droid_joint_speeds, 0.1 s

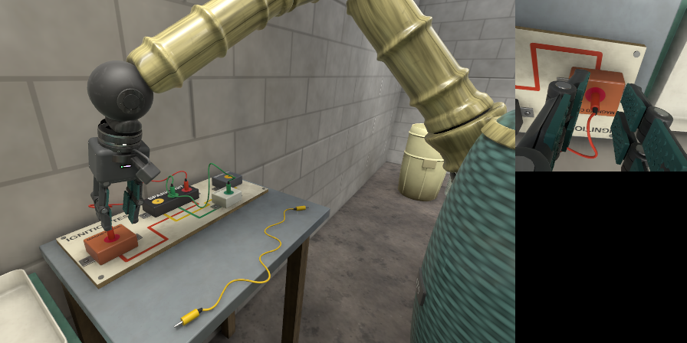R joints 143 3 45 100 -51 -50 88, 734 121 968, 28 0 -96, 34 93 11, 34. Torso joints 475. Camera 316 399 1221, 39 -85 -36, -91 -42 2

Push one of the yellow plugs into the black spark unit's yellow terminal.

[0.09, 0.29, 0.10, 0.24, 0.47, 0.25, 0.49, 0.70, 0.000]
